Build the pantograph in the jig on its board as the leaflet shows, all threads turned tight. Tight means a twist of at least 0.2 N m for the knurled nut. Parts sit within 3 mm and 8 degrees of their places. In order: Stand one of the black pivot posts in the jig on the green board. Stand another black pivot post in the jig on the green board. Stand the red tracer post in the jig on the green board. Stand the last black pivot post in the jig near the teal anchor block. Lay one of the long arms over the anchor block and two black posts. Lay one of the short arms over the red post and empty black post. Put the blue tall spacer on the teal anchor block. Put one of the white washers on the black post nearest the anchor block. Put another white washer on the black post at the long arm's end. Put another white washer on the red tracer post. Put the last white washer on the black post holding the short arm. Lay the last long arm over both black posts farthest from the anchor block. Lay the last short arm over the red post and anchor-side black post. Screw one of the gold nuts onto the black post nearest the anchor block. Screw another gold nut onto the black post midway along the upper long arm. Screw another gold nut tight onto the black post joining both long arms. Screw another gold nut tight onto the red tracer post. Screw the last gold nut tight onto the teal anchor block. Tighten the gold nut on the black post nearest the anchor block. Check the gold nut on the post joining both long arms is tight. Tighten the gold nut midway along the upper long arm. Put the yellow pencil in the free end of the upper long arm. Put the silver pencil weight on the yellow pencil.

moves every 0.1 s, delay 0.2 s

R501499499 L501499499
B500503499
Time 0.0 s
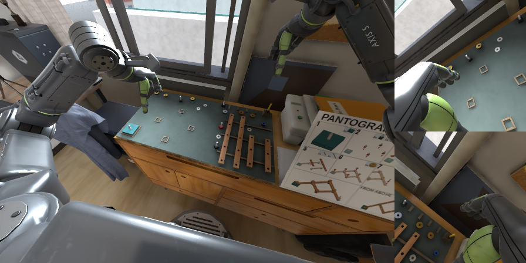C551 R565549358500600499521501598096t515488623i521606624m504606625r487607622l472604602e602542286 L462573345500600499478500402096t515512623i521394624m504394625r487393622l472396602e393563302 E512551

B502510498
L499499499 B504520496
R496499500 B506530495
B507539493
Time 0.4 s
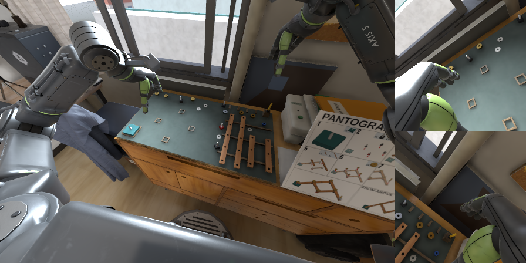C551 R565549358500600499521501598096t515488623i521606624m504606625r487607622l472604602e602542287 L462573345500600500478500402096t515512623i521394624m504394625r487393622l472396602e393563302 E512551

B508547492
B509553490
B510557489
B511559488
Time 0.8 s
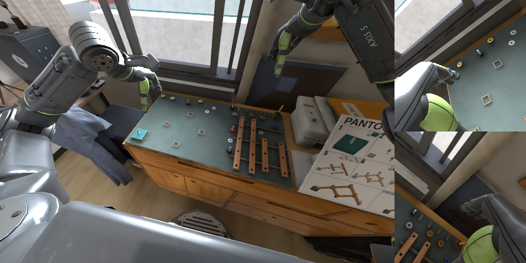C551 R564549358500600499521501598096t515488623i521606624m504606625r487607622l472604602e604541286 L462573345500600499478499402096t515512623i521394624m504394625r487393622l472396602e395563301 E512551

B511559489
B511559489
B511557490
B510552490
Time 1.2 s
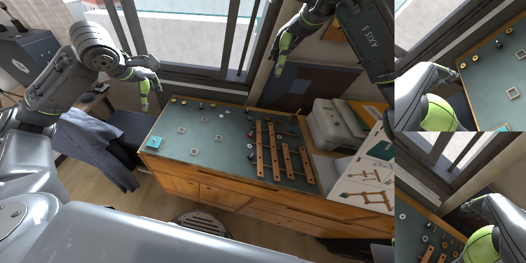C551 R565549358500600499521501598096t515488623i521606624m504606625r487607622l472604602e605542285 L462573345500600499478499402096t515512623i521394624m504394625r487393622l472396602e396563300 E512551

B508546491
B506539492
B505530494
B504521496
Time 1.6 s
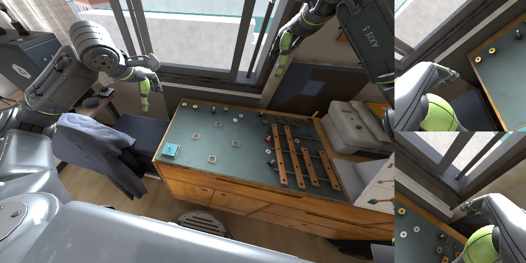C552 R565549358501600499521501598096t515488623i521606624m504606625r487607622l472604602e605541285 L463573345501600499478499402096t515512623i521394624m504394625r487393622l472396602e396563301 E512551

B502511498
hold
hold
hold
